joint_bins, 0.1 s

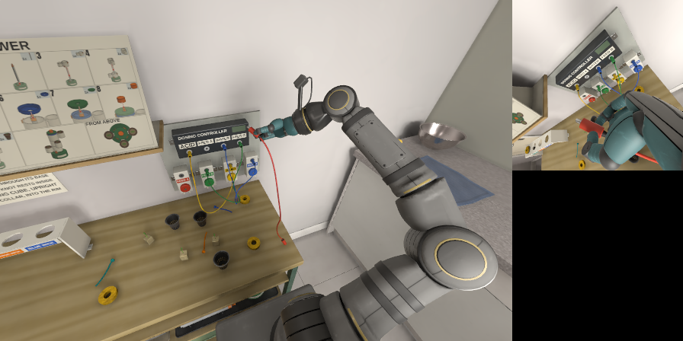R joints 98 56 120 92 -14 70 81, 435 -14 494, 9 98 -17, 71 -18 -68, 3, tips 15 27 90, 15 48 91, 5 38 52. Torso joints 582. Base. Head -20 40. Camera 19 129 744, 72 -26 -64, -34 -94 0

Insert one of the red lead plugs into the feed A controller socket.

129 112 125 130 130 122 148 0 128 126 129 128 129 129 128 128 128 128 128 128 128 128 128
